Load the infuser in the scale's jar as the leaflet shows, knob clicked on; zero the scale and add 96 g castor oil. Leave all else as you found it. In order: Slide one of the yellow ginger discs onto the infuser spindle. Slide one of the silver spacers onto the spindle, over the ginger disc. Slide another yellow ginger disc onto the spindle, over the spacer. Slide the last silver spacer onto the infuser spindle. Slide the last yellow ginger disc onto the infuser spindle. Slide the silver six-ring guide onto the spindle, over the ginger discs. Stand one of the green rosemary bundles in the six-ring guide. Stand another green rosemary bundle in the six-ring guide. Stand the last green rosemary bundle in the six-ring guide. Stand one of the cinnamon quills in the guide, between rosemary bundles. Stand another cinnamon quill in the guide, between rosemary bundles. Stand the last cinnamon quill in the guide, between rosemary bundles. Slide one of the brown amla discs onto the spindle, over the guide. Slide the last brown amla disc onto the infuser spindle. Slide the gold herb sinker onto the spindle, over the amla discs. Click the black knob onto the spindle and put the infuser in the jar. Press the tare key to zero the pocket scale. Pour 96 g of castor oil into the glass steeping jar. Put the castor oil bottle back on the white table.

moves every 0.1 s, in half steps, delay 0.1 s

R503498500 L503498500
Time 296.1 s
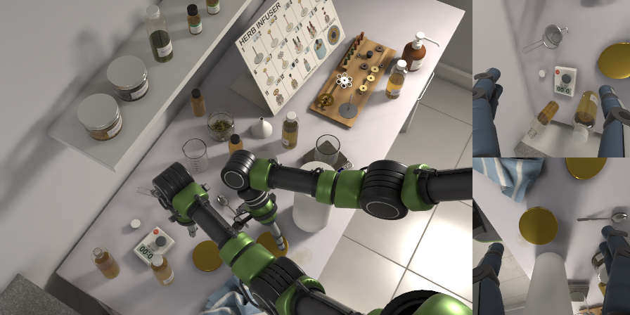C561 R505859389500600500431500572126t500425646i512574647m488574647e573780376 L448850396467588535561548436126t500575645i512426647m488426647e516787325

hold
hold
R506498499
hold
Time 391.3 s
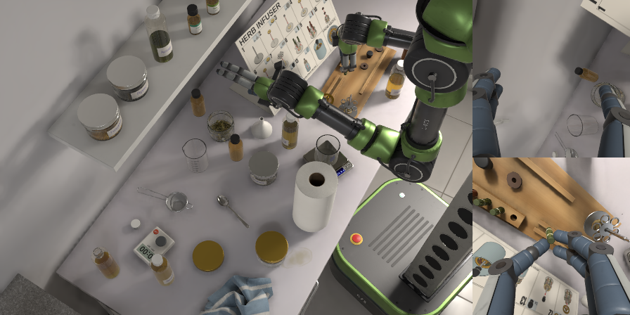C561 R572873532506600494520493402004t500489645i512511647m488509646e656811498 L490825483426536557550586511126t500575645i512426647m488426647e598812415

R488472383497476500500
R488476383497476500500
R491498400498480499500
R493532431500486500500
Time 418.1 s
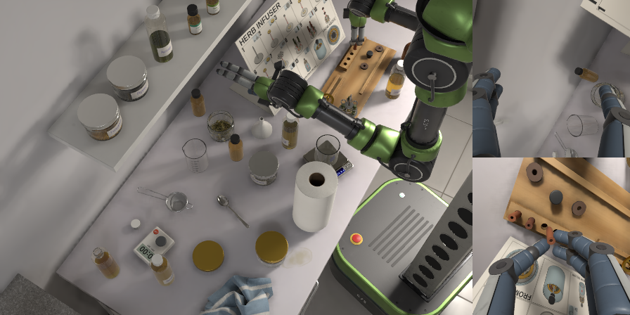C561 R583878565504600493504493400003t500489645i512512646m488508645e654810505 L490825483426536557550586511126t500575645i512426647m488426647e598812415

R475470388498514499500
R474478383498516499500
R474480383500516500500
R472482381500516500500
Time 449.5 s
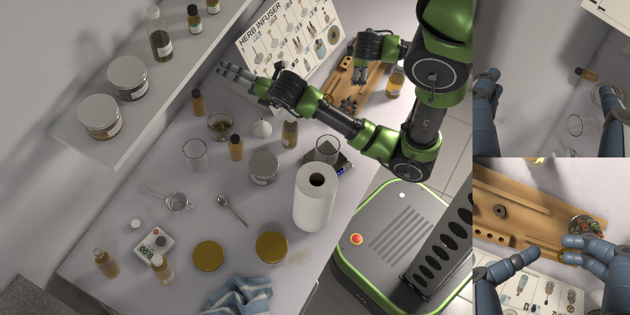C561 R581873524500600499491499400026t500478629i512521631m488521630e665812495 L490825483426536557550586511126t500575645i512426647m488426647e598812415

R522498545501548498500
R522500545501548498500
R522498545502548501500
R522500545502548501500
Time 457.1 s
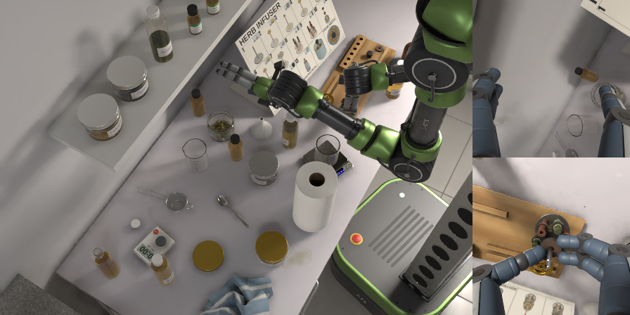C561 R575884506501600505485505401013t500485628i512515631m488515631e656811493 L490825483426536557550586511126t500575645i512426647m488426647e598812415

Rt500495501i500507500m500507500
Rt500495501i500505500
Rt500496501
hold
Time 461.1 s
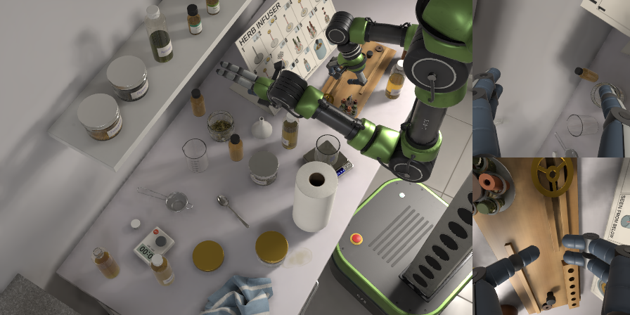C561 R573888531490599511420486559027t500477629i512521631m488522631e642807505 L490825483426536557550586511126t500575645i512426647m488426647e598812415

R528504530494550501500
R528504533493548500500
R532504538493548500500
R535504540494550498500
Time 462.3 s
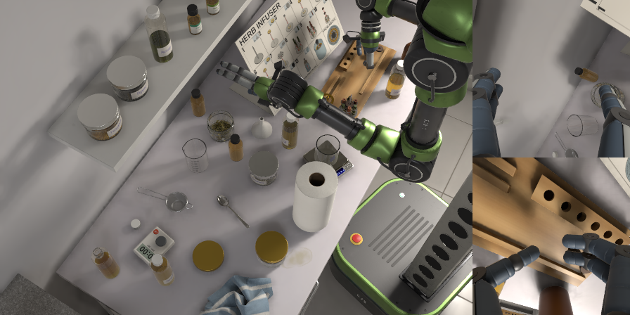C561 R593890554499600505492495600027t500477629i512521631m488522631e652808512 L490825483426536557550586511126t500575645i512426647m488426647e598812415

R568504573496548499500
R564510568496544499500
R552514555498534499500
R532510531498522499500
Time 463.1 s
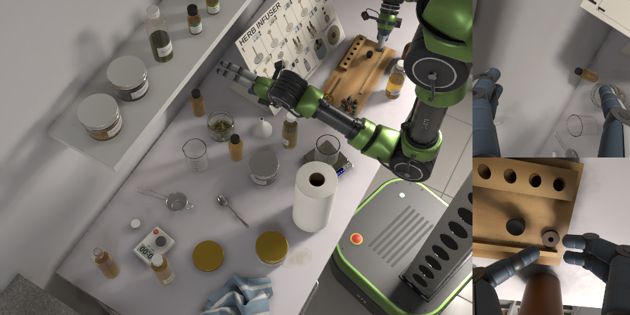C561 R608892570500600500529500596027t500477629i512521631m488522631e656808518 L490825483426536557550586511126t500575645i512426647m488426647e598812415

hold
hold
R501512498
R500524497
R500534497
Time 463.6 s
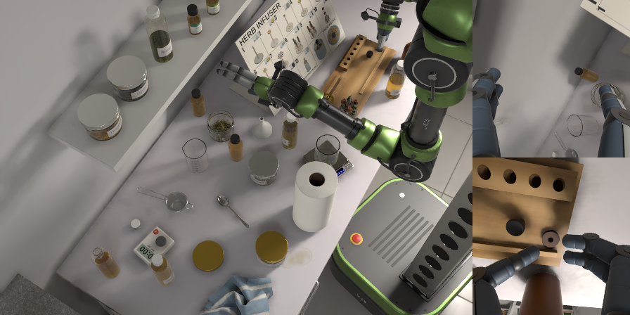C561 R607892570500600500529500596027t500477629i512521631m488522631e656807518 L490825483426536557550586511126t500575645i512426647m488426647e598812415

R501534498
R502524497
hold
R501502498
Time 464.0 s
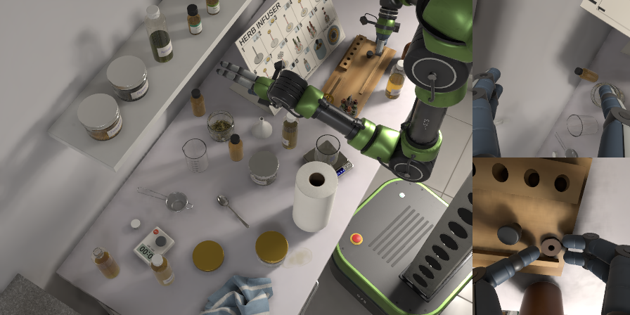C561 R607898570500600500529500596027t500477629i512521631m488522631e655807520 L490825483426536557550586511126t500575645i512426647m488426647e598812415

hold
hold
Rt500505500i500495500m500495500
hold
Ri500495500m500495500
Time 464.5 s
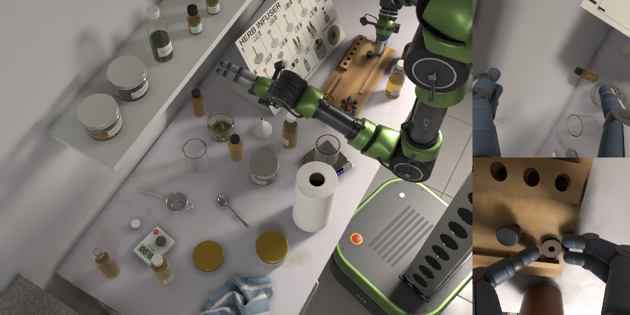C561 R607898570500600500528500596025t500478629i512520631m488521631e655807520 L490825483426536557550586511126t500575645i512426647m488426647e598812415

Rt500505500i500495500m500495500
Rt500500501i500495500m500495500
Rt500501500i500499499m500499499
Rt500504497i500497497m500497497
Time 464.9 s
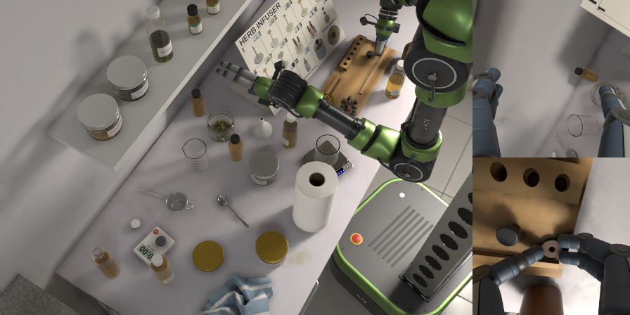C561 R607898570500600500529500596016t500482630i512515632m488516631e655807520 L490825483426536557550586511126t500575645i512426647m488426647e598812415

Rt500509495i500494496m500494496
Rt500511494i500491496m500492496
Rt500509495
R501498498m500492496
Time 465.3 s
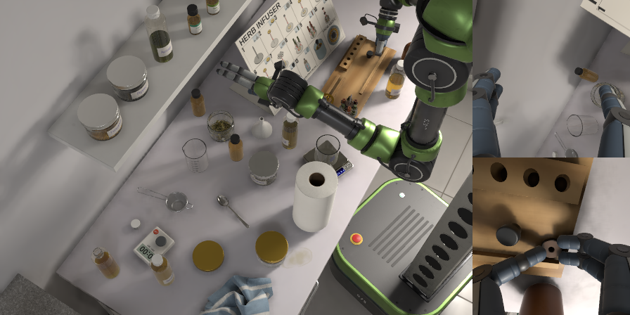C561 R607898570500600500528500596013t500486627i512515631m488515630e655807520 L490825483426536557550586511126t500575645i512426647m488426647e598812415

R501494498t500508496
R495474487500498500500
R482444463499496502500
R467430432499492502500
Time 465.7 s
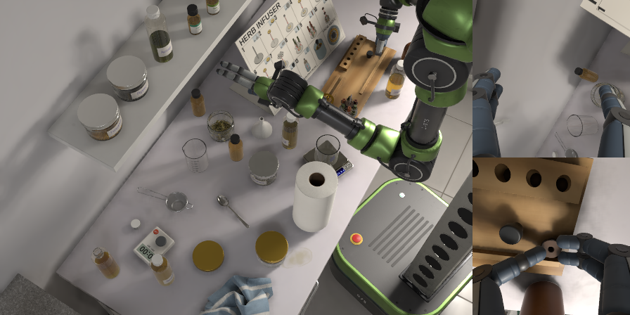C561 R607896569500600500528500596013t500485628i512515631m488515630e655807520 L490825484426536557550586511126t500575645i512426647m488426647e598812415

R456434404497490500500
R447446385497490500500
R443454378496490499500
R439458375494490501500
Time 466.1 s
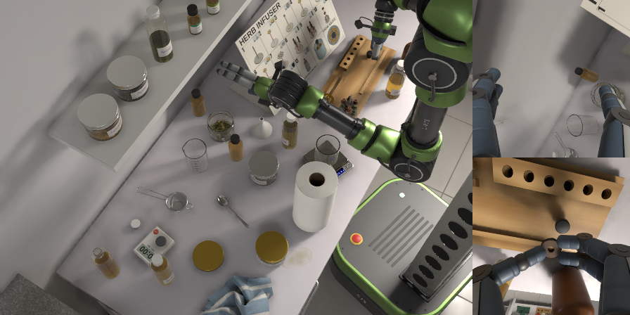C561 R599885554500600499523501597013t500485628i512515631m488515630e658810510 L490825483426536557550586511126t500575645i512426647m488426647e598812415

R439460375494488501500
R439460375496488502500
R441460376496488502500
R441460376496488502500
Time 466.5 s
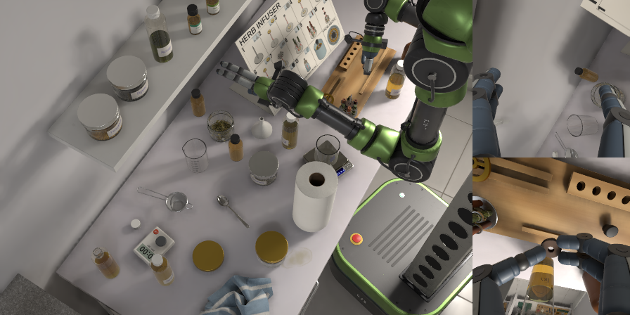C561 R589879534500600498517502599013t500485628i512515631m488515630e660811502 L490825483426536557550586511126t500575645i512426647m488426647e598812415

R441460376493488503500
R443468380494490501500
R447482393494490501500
R459494416496492502500
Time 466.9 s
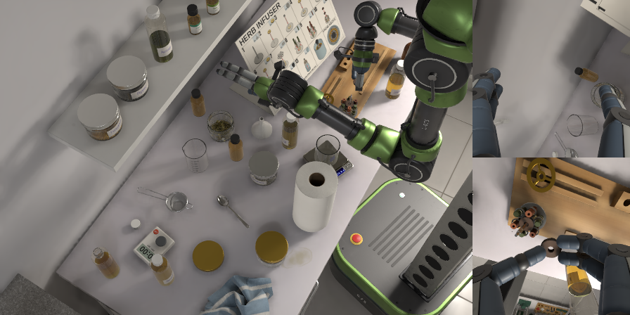C561 R579873514500600496510504599013t500485628i512515631m488515630e660811499 L490825483426536557550586511126t500575645i512426647m488426647e598812415

R477500449
hold
hold
hold
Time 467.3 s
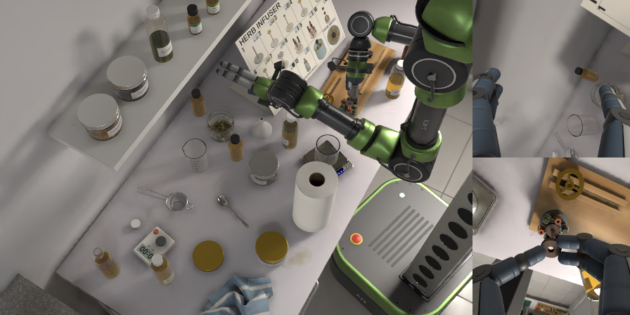C561 R575873506500600494507506600013t500485628i512515631m488515630e658811498 L489825483426536557550586511126t500575645i512426647m488426647e598812415

hold
R502504501498500499500
R500510503500500497500
R499516502
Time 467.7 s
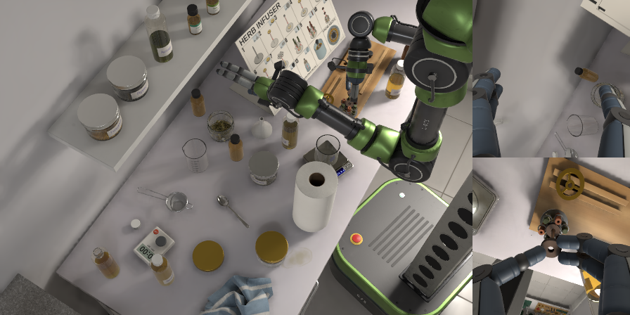C561 R575873506500600494507506600013t500485628i512515631m488515630e658811498 L490825483426536557550586511126t500575645i512426647m488426647e598812415

R500522500
R503530500
R503536500
R503544500
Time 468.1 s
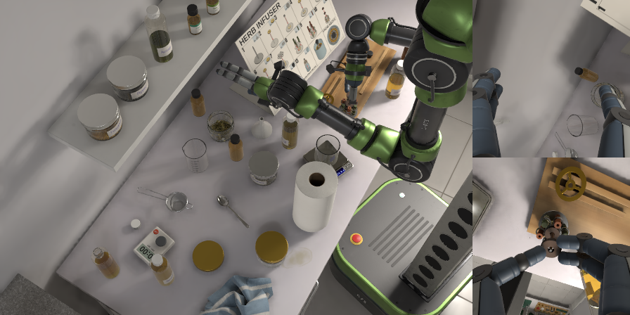C561 R575877506501600494507506600013t500485628i512515631m488515630e657811499 L489825483426536557550586511126t500575645i512426647m488426647e598812415

R503546500
R503536500
hold
hold
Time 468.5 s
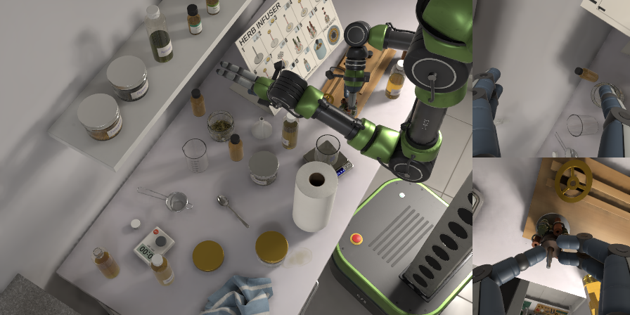C561 R575884506501600494508506600013t500485628i512515631m488515630e656810499 L490825483426536557550586511126t500575645i512426647m488426647e598812415

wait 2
Rt500505497i500496498m500496498
Rt500501500i500499500m500499500
R500498500t500498500i500502500m500502500
Rt500497500i500503500m500503500
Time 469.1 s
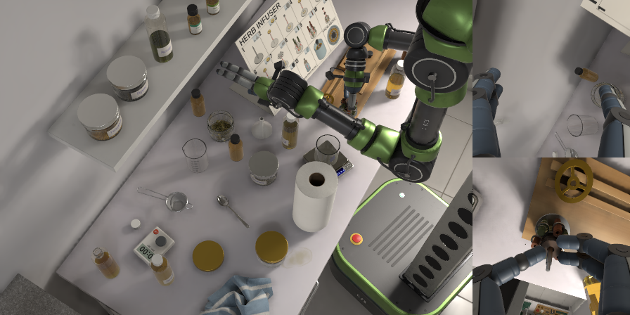C561 R575885506501600494508506600013t500485628i512515631m488515630e656810499 L490825483426536557550586511126t500575645i512426647m488426647e598812415

Rt500495500i500506500m500505500
R503498500t500487501i500513500m500512500
Rt500486501i500514500m500514500
Rt500489501
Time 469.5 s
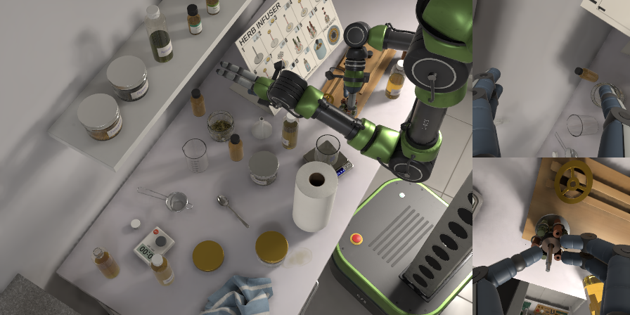C561 R575884506501600494508506600025t500479628i512521631m488521630e655810499 L490825483426536557550586511126t500575645i512426647m488426647e598812415

hold
hold
R495492504500494500500
R483478510502484501500
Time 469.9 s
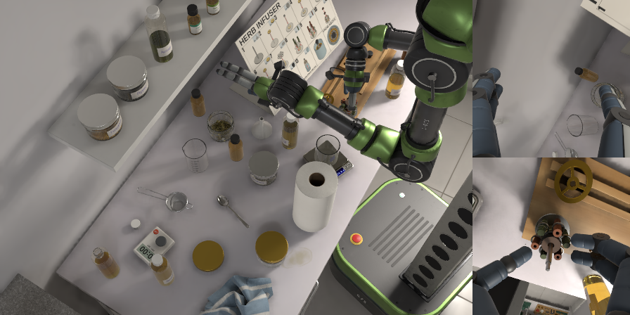C561 R575884506501600494508506600046t500468629i512531631m488531630e656810499 L490825483426536557550586511126t500575645i512426647m488426647e598812415

R470474518503474502500
R459484522504466501500
R454498526504462501500
R453506528504460501500
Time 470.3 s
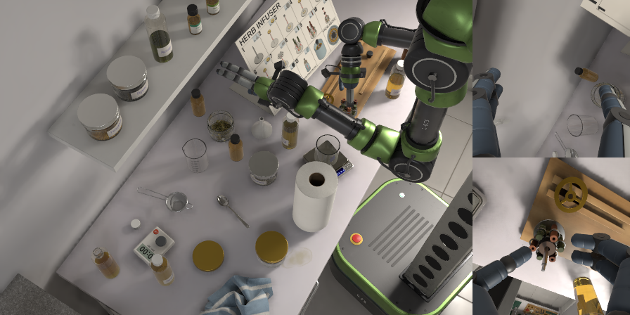C561 R571881509501600495496505600047t500468629i512531631m488532630e650809501 L490825483426536557550586511126t500575645i512426647m488426647e598812415

R452508529506458502500
R452508529506458502500
R458518524505462504500
R469538519503472502500
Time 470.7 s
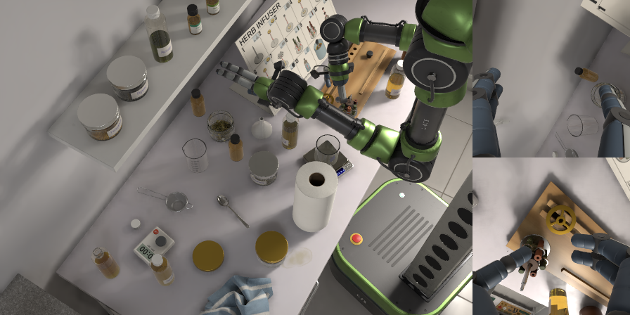C561 R563883514501600498473502596047t500468629i512531631m488532630e637805505 L489825483426536557550586511126t500575645i512426647m488426647e598812415

R482544512502482501500
R493532507
R499514502
hold
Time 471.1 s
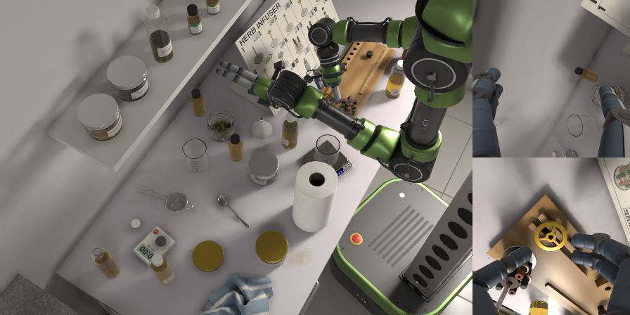C561 R558889516500600499460501592047t500468629i512531631m488532630e627800508 L489825483426536557550586511126t500575645i512426647m488426647e598812415

hold
hold
R503512500
R501526498
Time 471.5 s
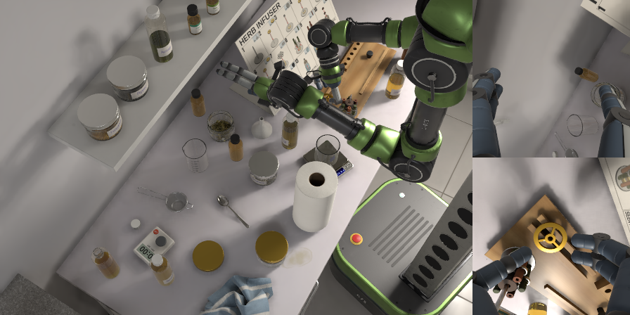C561 R558889516500600500460500592047t500468629i512531631m488532630e627800508 L490825483426536557550586511126t500575645i512426647m488426647e598812415

R501534498
R501534498
hold
R503512500
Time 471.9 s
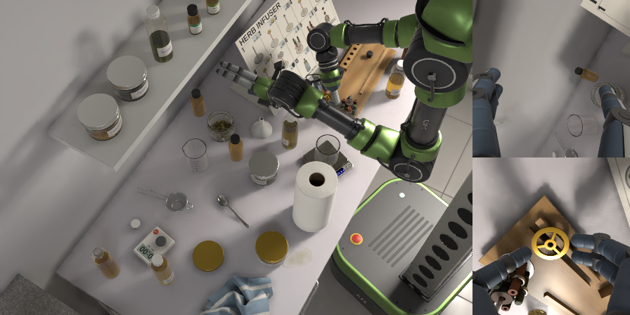C561 R558894516500600500460500592047t500468629i512531631m488532630e624798509 L489825483426536557550586511126t500575645i512426647m488426647e598812415

hold
hold
hold
R503498500t500504500i500496500m500496500
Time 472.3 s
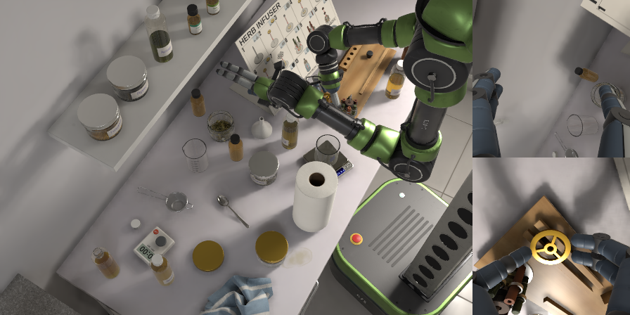C561 R558896516500600500460500592047t500468629i512531631m488532630e622797510 L490825483426536557550586511126t500575645i512426647m488426647e598812415

Ri500495500m500495500
Rt500505500i500495500m500495500
Rt500499500i500498500m500495500
Rt500501499i500498499m500499499
Rt500503499i500498499m500498499
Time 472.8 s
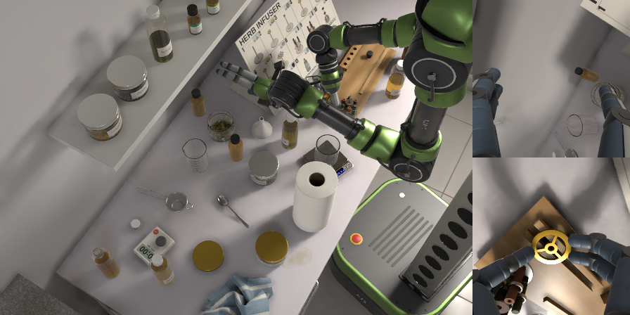C561 R558896516500600500460500592039t500471629i512528631m488528631e622797510 L489825483426536557550586511126t500575645i512426647m488426647e598812415

R503498500i500498499
R503494500t500504499i500497499m500498499
R506484499502502501500t500504499i500496499m500497499
R516458492502510501500t500504499m500496499
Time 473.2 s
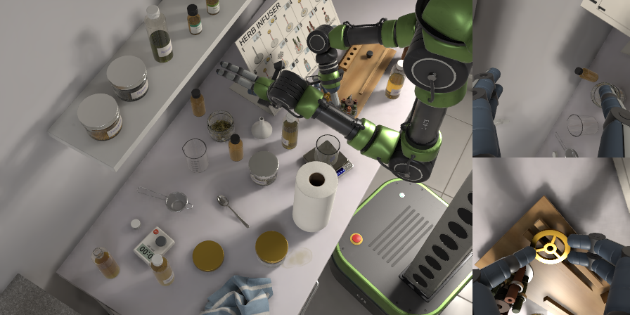C561 R558896516500600500460501592037t500473628i512527630m488527630e623797510 L489825483426536557550586511126t500575645i512426647m488426647e598812415

R529430484502518501500t500505499i500495499
R545410475500528500500t500506498m500496499
R553400471500534500500t500507497i500494498m500495498
R557398469500538500500t500508497
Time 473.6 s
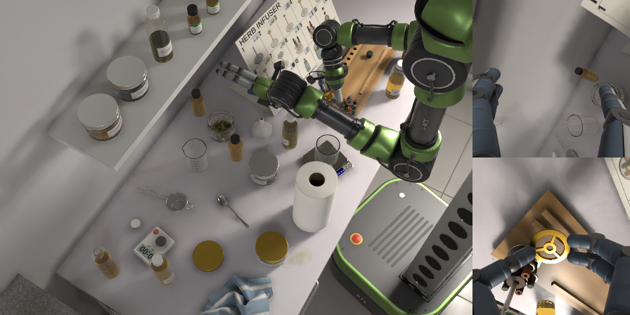C561 R561887514500600500468500595036t500473629i512527631m488526630e634804506 L489825483426536557550586511126t500575645i512426647m488426647e598812415

R558400468500538500500
R558412468498538499500t500509496i500493497m500494498
R554432470498538499500
R541480478498528499500
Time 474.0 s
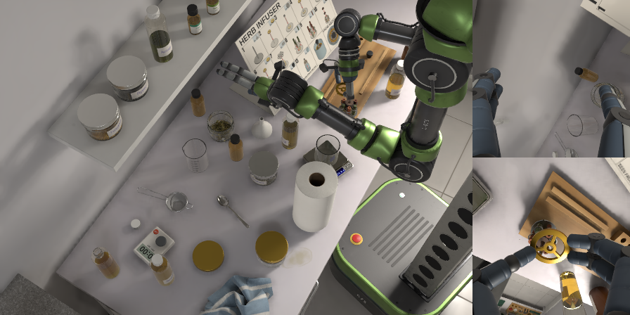C561 R570871509500600501488499599036t500473629i512527631m488526630e651809500 L490825483426536557550586511126t500575645i512426647m488426647e598812415

R524528488
R511544495
hold
hold
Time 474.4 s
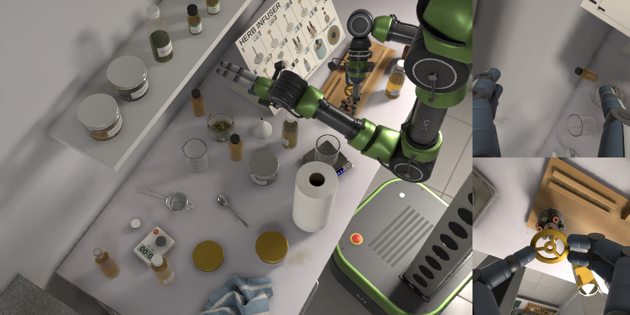C561 R576871506500600500500500600036t500473629i512527631m488526630e658811498 L490825483426536557550586511126t500575645i512426647m488426647e598812415

hold
R501500498
hold
R501502498
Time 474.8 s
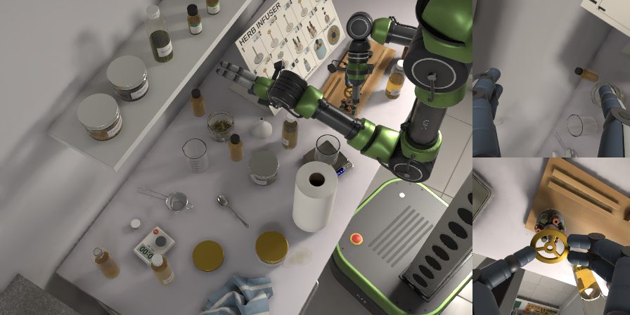C561 R575873506500600500501500600036t500473629i512527631m488526630e658811498 L490825483426536557550586511126t500575645i512426647m488426647e598812415

R500506500496500499500
R500514500494500498500
R500518500494500498500
R501524498
